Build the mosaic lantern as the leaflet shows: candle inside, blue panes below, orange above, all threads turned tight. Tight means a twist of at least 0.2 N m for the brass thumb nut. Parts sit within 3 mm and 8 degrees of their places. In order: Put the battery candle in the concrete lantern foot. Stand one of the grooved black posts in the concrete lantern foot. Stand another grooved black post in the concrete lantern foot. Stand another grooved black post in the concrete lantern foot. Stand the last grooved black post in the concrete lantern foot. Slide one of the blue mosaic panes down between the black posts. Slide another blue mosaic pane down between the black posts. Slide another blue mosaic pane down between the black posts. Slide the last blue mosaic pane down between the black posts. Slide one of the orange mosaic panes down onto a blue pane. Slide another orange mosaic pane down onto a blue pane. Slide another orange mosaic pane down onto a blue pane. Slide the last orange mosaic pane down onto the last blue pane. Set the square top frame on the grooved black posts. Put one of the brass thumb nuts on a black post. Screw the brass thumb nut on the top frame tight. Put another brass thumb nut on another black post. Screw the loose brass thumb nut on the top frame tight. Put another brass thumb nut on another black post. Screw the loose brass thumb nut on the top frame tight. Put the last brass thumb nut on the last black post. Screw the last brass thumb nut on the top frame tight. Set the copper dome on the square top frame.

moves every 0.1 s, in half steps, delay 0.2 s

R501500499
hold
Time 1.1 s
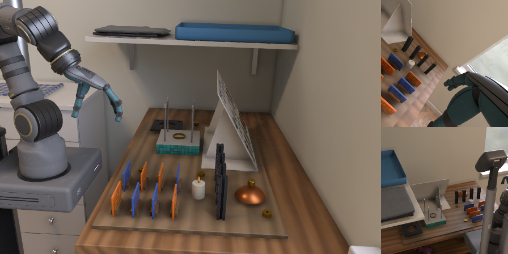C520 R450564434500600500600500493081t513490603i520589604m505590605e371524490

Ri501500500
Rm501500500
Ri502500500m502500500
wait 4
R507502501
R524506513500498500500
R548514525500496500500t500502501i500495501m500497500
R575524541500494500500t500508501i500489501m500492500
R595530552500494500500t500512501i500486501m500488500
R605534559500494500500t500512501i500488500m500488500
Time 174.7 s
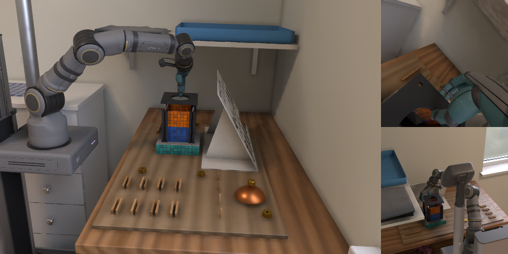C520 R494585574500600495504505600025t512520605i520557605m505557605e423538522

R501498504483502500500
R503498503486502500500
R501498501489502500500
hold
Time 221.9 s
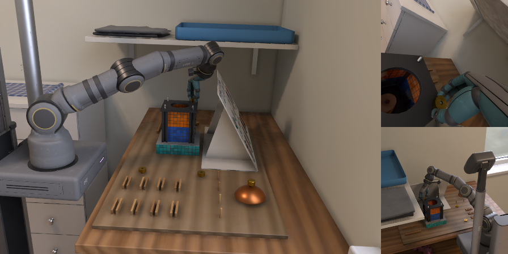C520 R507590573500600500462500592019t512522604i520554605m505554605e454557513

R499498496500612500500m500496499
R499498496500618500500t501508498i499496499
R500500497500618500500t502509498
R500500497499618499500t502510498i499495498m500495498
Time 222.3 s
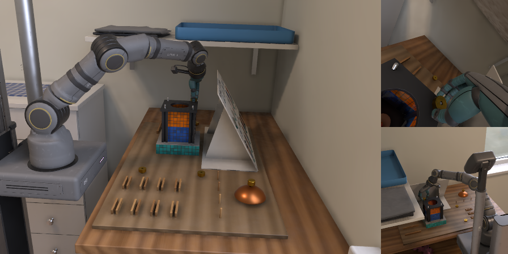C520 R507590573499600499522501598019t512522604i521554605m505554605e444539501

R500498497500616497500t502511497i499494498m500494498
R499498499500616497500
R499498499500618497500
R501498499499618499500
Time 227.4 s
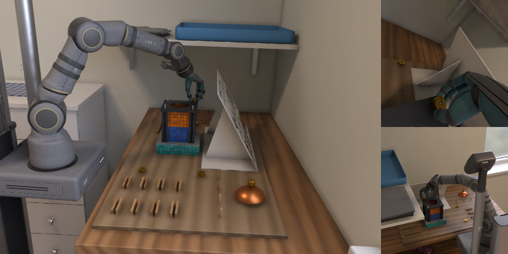C520 R507590573500600500584500555016t510524604i521553606m505553605e426527509

R500498497500552500500
R499498499500546500500
R499498499500532500500
hold
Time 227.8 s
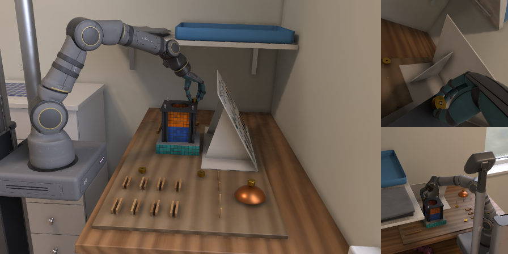C520 R507590573500600500596500529017t510524604i521553606m505553605e423527513

Rt513523492
hold
R500498500
R500498500500502500500
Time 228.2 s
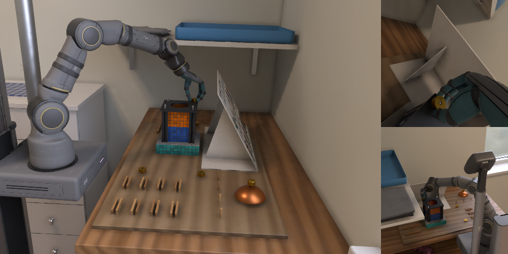C520 R507590573500600500599500516017t510524604i521553606m505553605e423528516

R500498500500512500500
R500498500500524500500
R500500500500540500500
R499500501500552500500
R499498501500554500500i497485495m499493497
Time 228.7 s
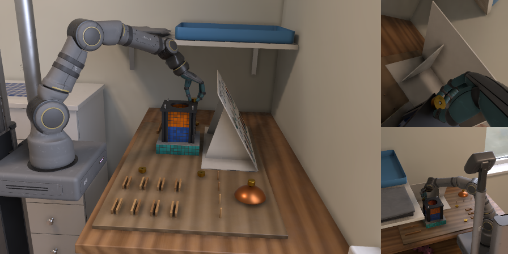C520 R507590572500600500600500507016t509524604i521553606m505551605e423528517

R499498507500546500500t514522491m500497498
R500498508500530500500
hold
Ri497484494
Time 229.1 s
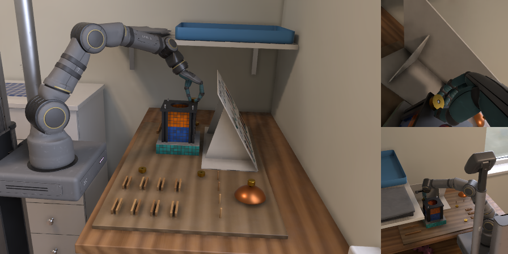C520 R507590571500600499597500476013t508526604i521553606m505548603e424531522

R501498507503502500500
hold
hold
R501498510501490501500t512519493i496485494m499497499
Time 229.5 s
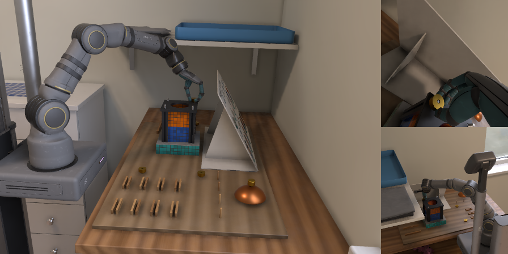C520 R507590571500600499596500472012t508526603i522553606m505549603e424532523

R501498510501482501500t507508498i498493498m500499500
R500498508501482501500t500499500i500501500m500501500
hold
Rt501499500i500502500m500502500
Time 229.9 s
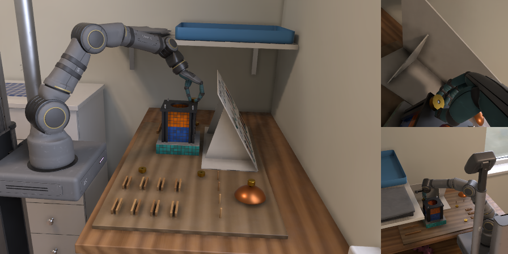C520 R507590572500600500598500478013t507525604i522553606m505549603e424531523

Rt502499500i500502500m500502500
R500498503t502497500i500504500m500503500
Rt505493500i499508499m501510500
R500500500500500500500t506492501i499506500m501511501
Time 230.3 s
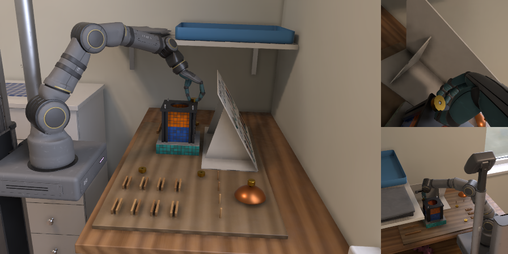C520 R507590572500600500598500480019t507523604i522556606m505553604e424531522

Rt504496500i498503499m501510501
R500498497t502499501i499500500m500502501
R501484496
R501470496
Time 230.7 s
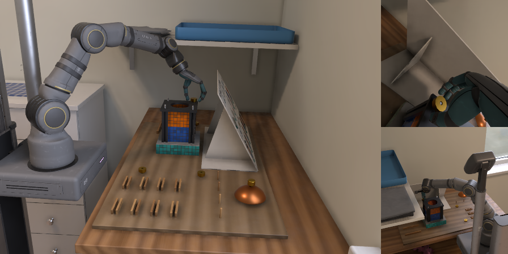C520 R507590573500600500598500480034t512516604i521562605m506564605e424531522

R500460497
R501460499
R501474499
R501488499
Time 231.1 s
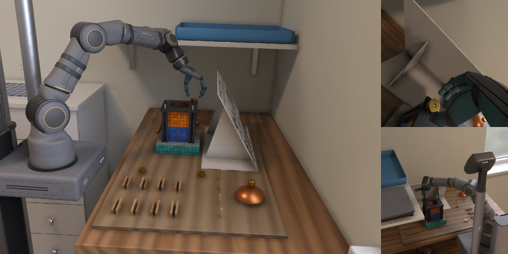C520 R507585573500600500598500480033t512517605i520562606m505562605e423530522

hold
hold
B499501500
B495509500
B489522500
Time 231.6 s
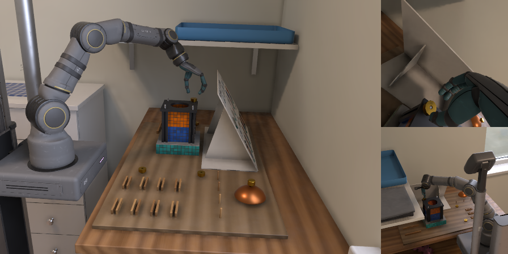C520 R507582573500600500598500480033t512517605i520562606m505562605e423530522

B485532500
B484532500
B489522499
hold
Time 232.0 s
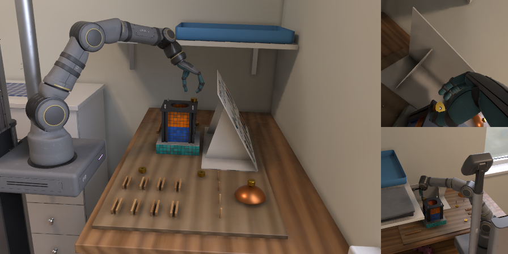C520 R504582581500600500598500480033t512517605i520562606m505562605e420530530

hold
hold
hold
hold
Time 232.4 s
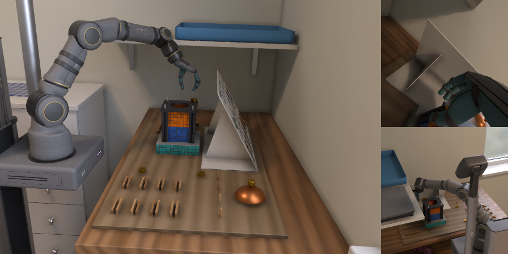C520 R501582586500600500598500480033t512517605i520562606m505562605e418530535

hold
R500498497
hold
hold
R506520508500490500500t500499500i500501500m500501501
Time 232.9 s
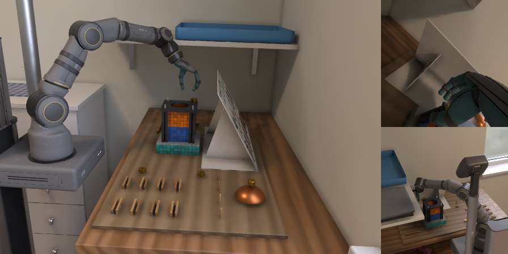C520 R501582586500600500598500480033t512517605i520562606m505562605e418530535

R510544521500480500500m500501501
R514578534500468500500m500501500
R518598544500462500500
R521604555500460500500
R526602568503462500500
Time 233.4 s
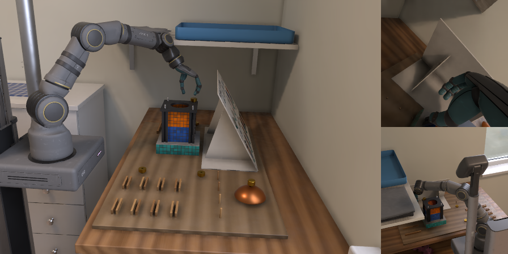C520 R503590590500600500600500491034t512516605i520563606m505563606e420532536

R527592581503464500500
R527584589501464499500
R526576596501462499500
R523572596501460499500
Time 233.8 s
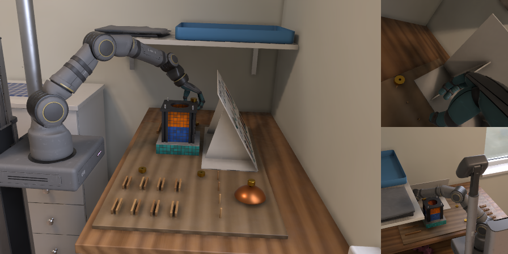C520 R507609602499600500599501516035t512516605i520563606m505563605e428541542

R518562581503464500500
R513548558503470500500
R509526531501482499500
hold
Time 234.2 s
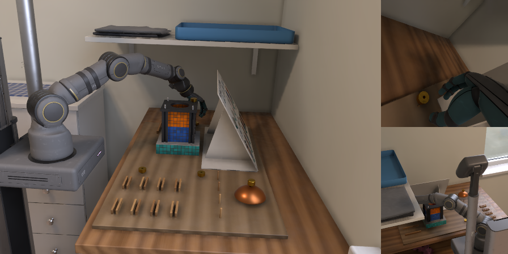C520 R511623620500600499592501539035t512516605i520563606m505563605e436560550

hold
R499498499
hold
hold
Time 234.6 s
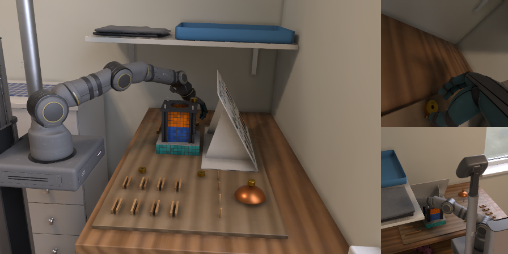C520 R512626624500600500589500546035t512516605i520563606m505563605e438566552

R499512499
R499526499t501504500i500496500m500497500
R496534499t501507500i500494500m500495500
R499528499i500494500m500495500
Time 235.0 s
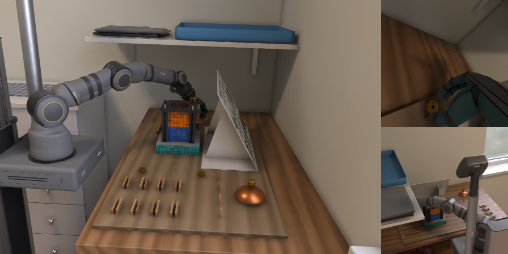C520 R512627624500600500589500546035t512516605i520563606m505563605e438566552

R499516499t500506500i500494500m500495500
Rt500505500i500494500m500495500
Rt499505500i500494500m500495500
Rt499501500i499498500m500497500
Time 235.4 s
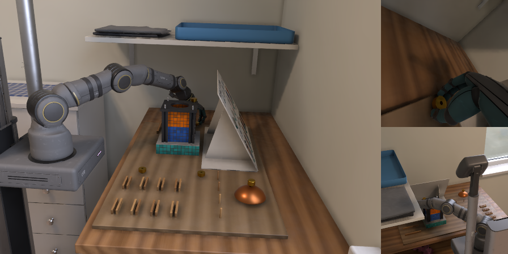C520 R512632624500600500589500546023t513522605i520556606m505558605e438568553

Rt500506498i499497499m500499499
R500502497t501511496i499496498m500497498
Rt501514496i499494498m500496498
hold
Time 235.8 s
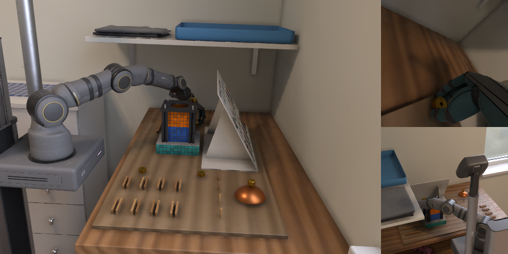C520 R511632624500600500589500546020t513522605i520554606m505555606e438568553

Rt500512497
R501496499
R501472493500498500500
R500444486501492501500t500510498
R499414465501480501500t500508498i499495499m500497499
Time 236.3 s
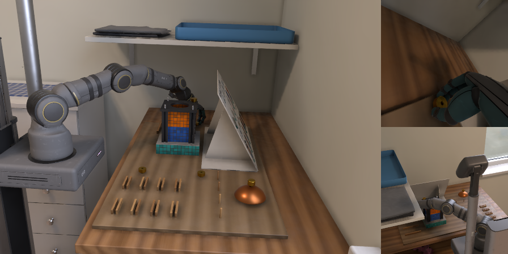C520 R511632624500600500589500546018t513524604i520553606m506555605e438568553

R496398445500468500500t501508498
R496394425500456500500t501509498m499496499
R493398414500448500500t501510497i499495498
R491402407501444501500t501511497i499494498m500495498
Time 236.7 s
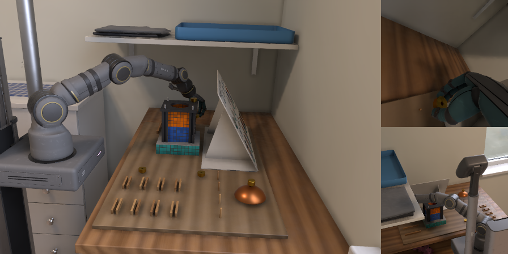C520 R511619619500600500583500556018t513524605i520553606m506556605e439557545

R490406402501440501500t501512497m500495498
R491410398501438501500
R493412397500436500500
R493416394500436500500
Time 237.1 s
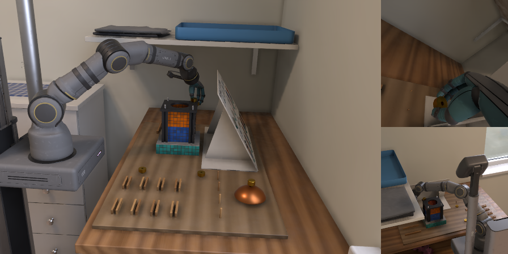C520 R510601602500600500559500581018t513524605i520553606m505555605e440544526

R493418391501434501500
R493424388500434503500
R493430385500432503500
R491440381499428501500
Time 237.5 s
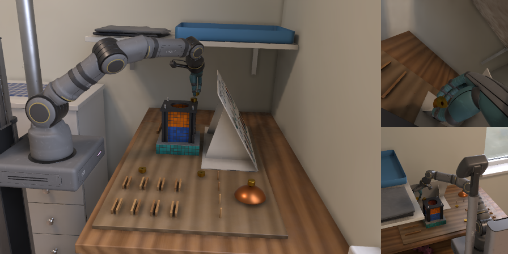C520 R508585583501600500522500597018t513524605i520553606m505555605e441543511

R490454377499426501500
R490494383500430503500
R490536397500438503500
R493562428500458503500
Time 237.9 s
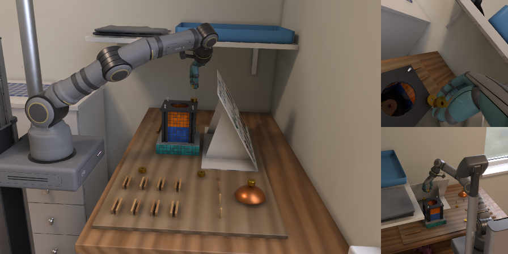C520 R507574562501600500477500597018t513524605i520553606m505555605e446549510

R496564462499478501500
R496544487
hold
hold
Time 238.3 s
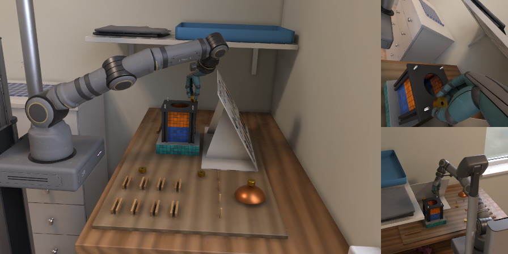C520 R506582548500600501450499586018t513524605i520553606m505555605e449554506

Rt502508498i499495499m500496499
hold
R500500497
R501506499t501508498
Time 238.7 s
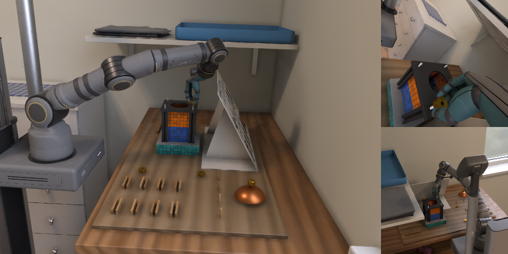C520 R506585548500600500449500586018t513524605i520553606m505556605e448554505

R501512499500498500500
R500514500e501508490
R499512499
R500508497
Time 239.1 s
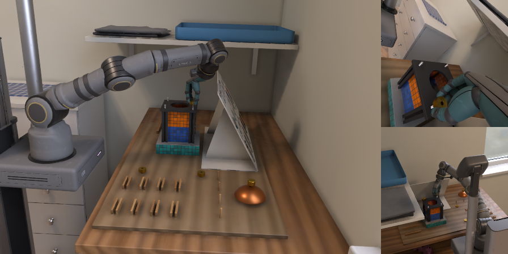C520 R506586547500600500449500586018t514524605i520554606m505555605e449555505

hold
hold
hold
R501506499
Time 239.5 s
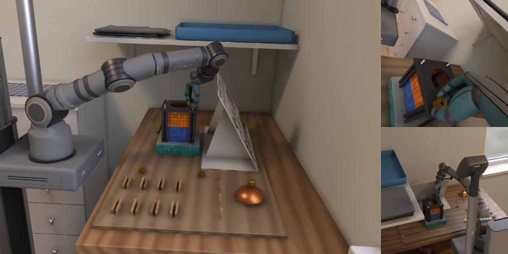C520 R506588548500600500448500586018t514524605i520554606m505555605e449555503

R501510499
R501510499
R501504499500506500500t499508498
R501500499500528500500t499509498i499494498m500496498
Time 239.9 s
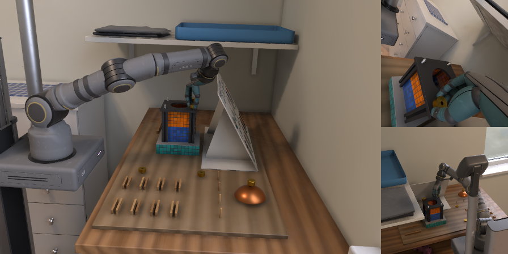C520 R506589548500600500448500586018t514524605i520554606m505556605e449556503

R501500499500556500500t499510497m500495498
R501498499501588499500t500511497i499493498
R501498499501610499500
R500498500500622500500
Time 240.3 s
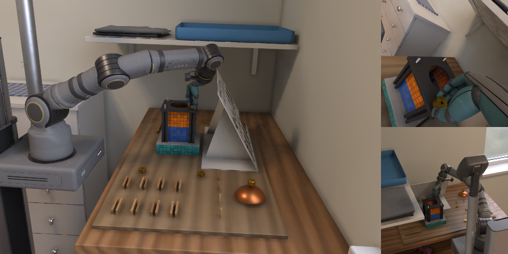C520 R506589548500600500469500595018t513524605i520554606m506556605e446552498

R500500500500626500500
R501500499500628500500
R501502499500626500500
R503502497500620500500t501509497i499495498
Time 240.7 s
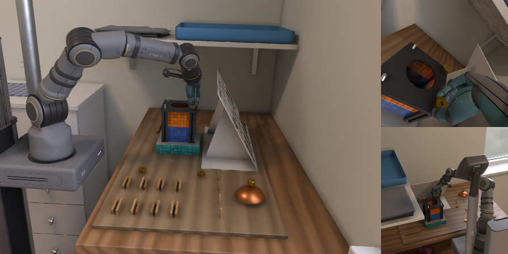C520 R505589548500600500544501590018t513524605i521553606m506555605e428535491

R503500497500614500500t502511497
R501500499500610500500
R501500499500608500500
R503500497499612499500
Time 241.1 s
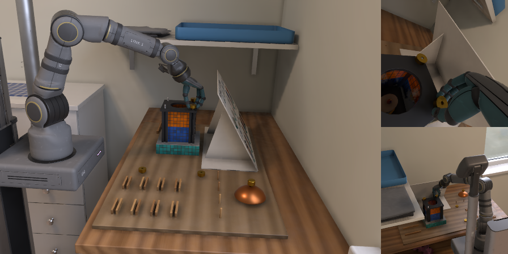C520 R506589548499600500594501534018t513524604i521553605m506555605e413523506

R503500497499618499500
R503498497499624499500
R503500497499626499500t501509498
R503500497499626499500t501511497
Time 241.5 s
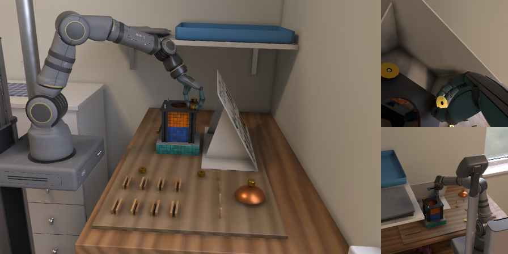C520 R506589548499600500593501463018t513524604i521553605m506556605e414523515

R503500497499626499500e589572555
R501500496500618500500
R501500496500600500500t502512497
R499500496500572500500t501507499i499497500m500497499
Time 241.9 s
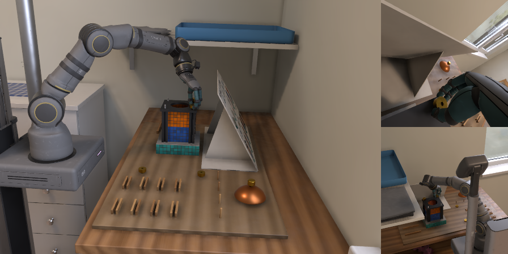C520 R506589548500600500537500407018t512523605i521553605m506555605e428533524

Rt500501500i500499500m500499500
R497500497501496501500t500499500i500501500m500501500
R499500499501460501500t501499500i500502500m500502500
R499498499501428501500t501498500i500503500m500503500
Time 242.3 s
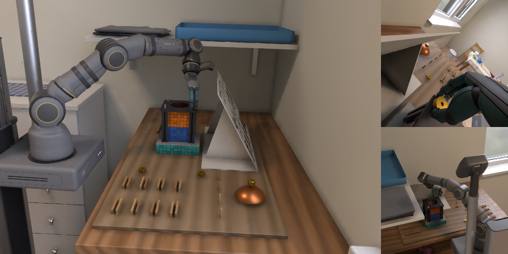C520 R506589548501600500497500400019t512522605i521553605m506555605e438544531

R500498497500402500500t500498500i500503500m500503500
R499498496500384500500t500495500i500506500m500505500
R499498496500376500500t500495499i500506500
R499498499501376499500t500497499m500502500
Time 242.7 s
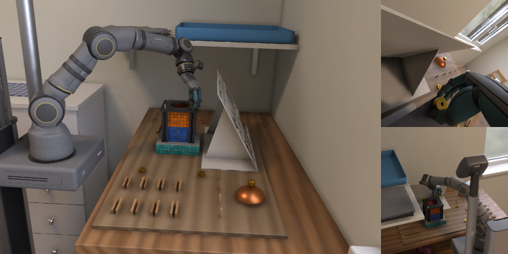C520 R506589548500600500545500411025t513520605i521556605m506559605e431535526

R499500499503376500500t500499500
R499500499503378500500t500501500
R500500500501382501500i499500500
R503498500501388499500e491498452
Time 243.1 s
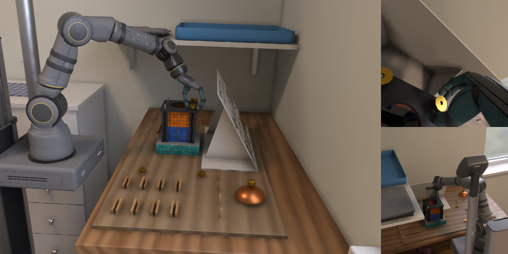C520 R506590548499600500596501470033t513516604i521561605m506561605e415524516

R504500499501390499500
R504498496503390500500
R504496499504386501500
R503494500504380501500
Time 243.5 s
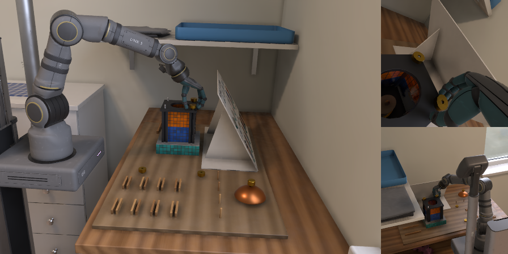C520 R506590548500600498591501542032t513517604i520561605m506561605e412523508

R503494500506376500500
R501496499504374501500
R501500499503374503500
R501502499501374501500t500501500i500498500m500498500
